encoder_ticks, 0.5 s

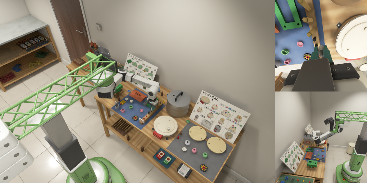R joints -36 69 102 109 -66 -87 -79, 678 -153 926, 0 0 -100, 5 -100 0, 19. Torso joints 526. Base. Camera -230 -868 2305, 51 50 -71, 67 -74 -4
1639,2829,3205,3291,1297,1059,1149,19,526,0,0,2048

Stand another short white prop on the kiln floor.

1877,2848,3134,3110,1254,1071,1316,11,526,0,0,2048
